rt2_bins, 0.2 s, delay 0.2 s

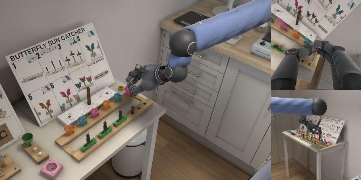R 773 -2 148, 75 17 -64, 55 -68 48, 0, tips 0 -10 175, 15 4 175, -15 13 178. Base. Camera 10 489 844, 65 -43 -63, -52 -85 6

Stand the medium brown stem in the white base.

0 158 145 122 126 127 127 255 128 128 128 128 128 128 128 128 128 128 128 128
